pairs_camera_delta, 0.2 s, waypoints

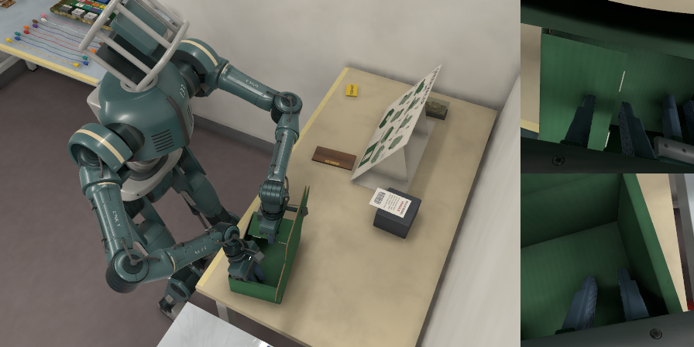R -3 321 1472, 44 73 52, -36 67 -64, 26. L 40 186 1490, 3 64 77, -32 73 -60, 28. Base. Camera 1361, -4 -64 -77

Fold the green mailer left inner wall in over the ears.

R: position x=+1 y=+2 z=+2 rotation rx=+0.4 ry=+0.2 rz=-0.3 | L: position x=+4 y=+14 z=+28 rotation rx=+0.2 ry=+0.4 rz=-0.3 grip=-3 | base forward=+0 left=+0 turn_left=+0.0
